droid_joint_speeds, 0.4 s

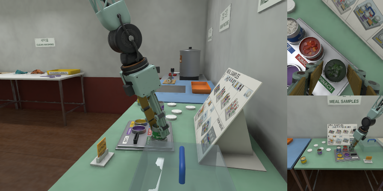R joints -11 29 125 3 5 -3, 740 138 923, 35 7 -93, 19 -98 0, 61. Torso joints 65. Base. Camera 493 -476 1205, 29 93 -23, 95 -30 -2

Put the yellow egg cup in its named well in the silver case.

[0.00, -0.08, -0.04, -0.05, 0.12, 0.05, 0.65, 0.000, 0.000, 0.000, 0.000]
